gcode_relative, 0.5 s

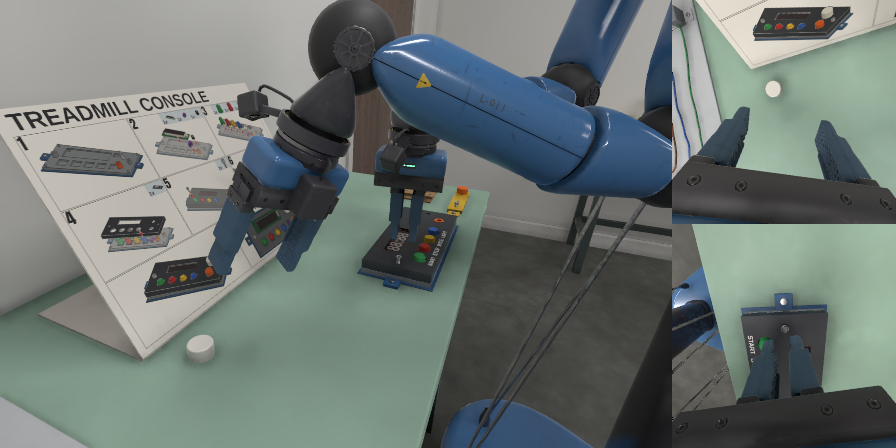R 346 140 77, 1 0 -100, 99 14 1, 17. L 446 378 125, 39 17 -91, -38 -87 -33, 74. Base. Camera 223 675 328, 37 -83 -41, -91 -41 2

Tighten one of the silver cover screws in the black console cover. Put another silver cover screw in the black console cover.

T1 G91 G1 X-6.2 Y-48.9 Z10.3 A0.0 B0.5 C35.3 S27.7
T2 G91 G1 X-18.3 Y-41.9 Z-7.6 A-1.9 B4.2 C-0.1 S33.6
